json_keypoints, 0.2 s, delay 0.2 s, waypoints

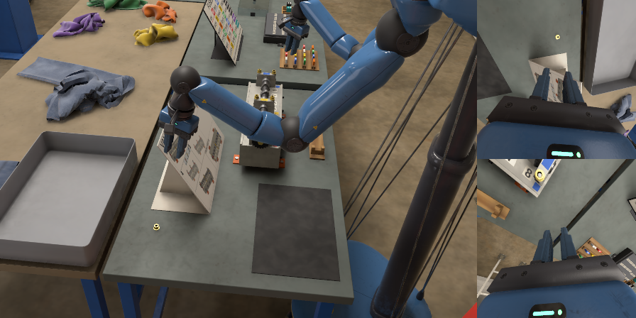R 575 -348 247, 13 -3 -99, 96 -25 13, 19. L 550 471 276, 16 8 -98, 98 12 17, 28. Base. Camera -83 1254 1057, 37 -68 -63, -86 -51 4
{"right": {"points": [559.1, -343.7, 365.5, 555.7, -342.9, 243.9, 593.5, -352.9, 249.2]}, "left": {"points": [531.2, 461.0, 394.5, 574.0, 473.4, 280.5, 526.7, 467.6, 272.3]}, "base": [0.0, 0.0, 0.000]}

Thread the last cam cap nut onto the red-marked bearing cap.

{"right": {"points": [556.2, -343.3, 365.1, 555.8, -342.9, 243.5, 593.4, -352.8, 249.7]}, "left": {"points": [586.3, 526.5, 336.4, 609.6, 535.3, 216.6, 564.4, 518.1, 216.3]}, "base": [-0.2, 0.4, -0.001]}
